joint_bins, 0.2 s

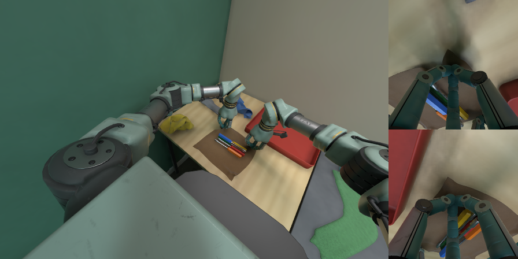R joints 82 -1 -101 62 -120 91 40, 554 47 24, 0 0 -100, -100 6 0, 0, tips 0 -4 146, 3 6 145, -7 3 142. L joints 70 33 -75 77 -142 108 3, 578 233 26, 0 0 -100, 100 -6 0, 0, tips 0 2 147, 3 -7 147, -7 -4 144. Torso joints 360. Base. Camera 87 51 589, 49 41 -77, 64 -77 0

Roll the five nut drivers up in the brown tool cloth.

132 130 129 135 128 131 131 32 128 128 128 128 128 128 128 128 128 132 132 127 137 129 134 130 49 128 128 128 128 128 128 128 128 128 128 128 128 128
